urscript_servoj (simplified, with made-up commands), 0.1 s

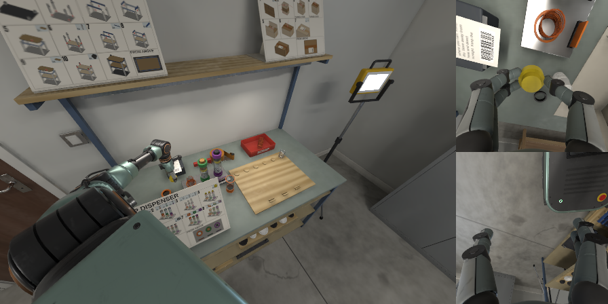R joints -25 3 45 1 -12 -87, 74 -277 642, 14 -4 -99, 5 100 -4, 126, tips 0 -75 146, 12 74 147, -12 74 147. L joints 0 56 68 58 -77 54, 381 626 982, 0 0 -100, -29 -96 0, 35, tips 0 27 145, 12 -24 146, -12 -25 147. Torso joints 933. Base. Head 35 43. Camera 118 50 1699, 60 42 -69, 57 -82 0
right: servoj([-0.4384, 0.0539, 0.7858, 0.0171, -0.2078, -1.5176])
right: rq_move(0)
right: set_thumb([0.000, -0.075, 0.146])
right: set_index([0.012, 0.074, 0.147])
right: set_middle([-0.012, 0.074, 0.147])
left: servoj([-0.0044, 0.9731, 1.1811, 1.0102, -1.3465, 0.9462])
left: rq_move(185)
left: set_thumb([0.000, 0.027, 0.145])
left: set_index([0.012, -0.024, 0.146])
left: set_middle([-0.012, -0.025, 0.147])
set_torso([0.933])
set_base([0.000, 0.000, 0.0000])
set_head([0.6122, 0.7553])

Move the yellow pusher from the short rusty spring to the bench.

right: servoj([-0.4379, 0.0543, 0.7852, 0.0192, -0.2081, -1.5195])
left: servoj([-0.1438, 1.0466, 1.1344, 1.1457, -1.2214, 0.8239])
left: rq_move(215)
left: set_thumb([0.000, 0.014, 0.141])
left: set_index([0.012, -0.014, 0.143])
left: set_middle([-0.012, -0.014, 0.144])
set_base([0.000, 0.000, -0.0002])
set_head([0.6101, 0.7553])
